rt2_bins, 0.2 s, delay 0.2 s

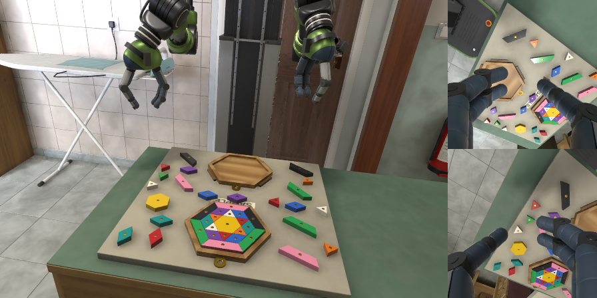R 505 -177 1050, 0 0 -100, -66 75 0, 34, tips 0 -26 145, 12 25 146, -12 25 146. L 425 234 1099, 0 0 -100, 85 52 0, 35, tips 0 27 146, 12 -25 146, -12 -25 146. Base. Camera 1202 176 1307, -88 -17 -45, -22 97 5

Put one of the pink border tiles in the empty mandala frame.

0 128 128 128 128 128 128 185 128 128 128 128 128 128 128 128 128 128 128 128 128 128 128 184 128 128 128 128 128 128 128 128 128 140 151 133
